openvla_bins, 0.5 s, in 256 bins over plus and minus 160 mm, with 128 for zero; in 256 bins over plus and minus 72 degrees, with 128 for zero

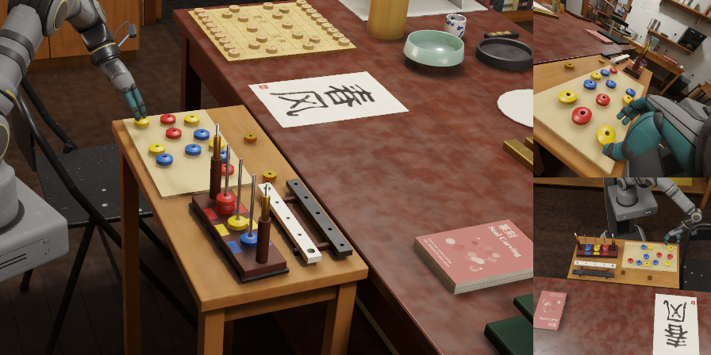R -278 -147 1896, 24 76 61, 39 50 -77, 43, tips 13 11 104, 20 67 105, 5 67 105. Base. Camera 944, 6 -85 -53

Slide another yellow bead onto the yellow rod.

129 133 132 128 128 128 138 128 128 128 128 128 128 128 128 128 128 128 128
